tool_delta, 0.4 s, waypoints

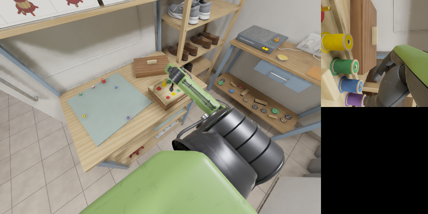R 99 503 590, 50 65 57, -71 -7 70, 21, tips 15 22 124, 15 73 126, 6 44 74, -10 40 66. Base. Camera 1487, 0 85 53, 100 0 0

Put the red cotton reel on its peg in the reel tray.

R500500500500500500561t500469500i506530500m499547551r500500500 B500500500
